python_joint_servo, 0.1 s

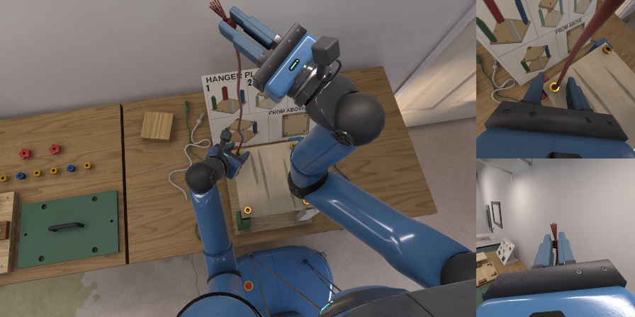R joints -36 59 128 7 -87 164, 503 129 1585, 71 68 18, 62 -73 29, 14. L joints 3 4 131 31 -100 148, 506 124 1059, 50 -49 -72, -70 -72 0, 44. Torso joints 717. Base. Camera 175 172 1940, 33 -5 -94, -16 -99 -1
right.servo_j([-0.632, 1.027, 2.238, 0.128, -1.511, 2.855])
right.gripper.move(0.014)
left.servo_j([0.053, 0.070, 2.281, 0.548, -1.737, 2.585])
left.gripper.move(0.044)
torso.move(0.717)
base.move(0.000, 0.000, 0.000)

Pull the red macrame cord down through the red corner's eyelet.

right.servo_j([-0.633, 1.027, 2.238, 0.127, -1.511, 2.855])
right.gripper.move(0.011)
left.servo_j([0.069, 0.050, 2.291, 0.578, -1.700, 2.572])
